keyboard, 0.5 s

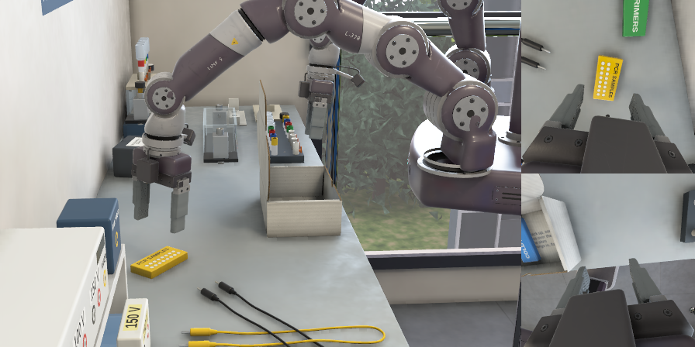R 124 450 1662, -12 98 -15, -7 14 99, 65. L -179 482 1201, -9 100 -1, -82 -7 56, 74. Base. Camera 575, 0 32 95, 100 0 0

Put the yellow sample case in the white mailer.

L> a1 f70 w2 i1 q1 l4
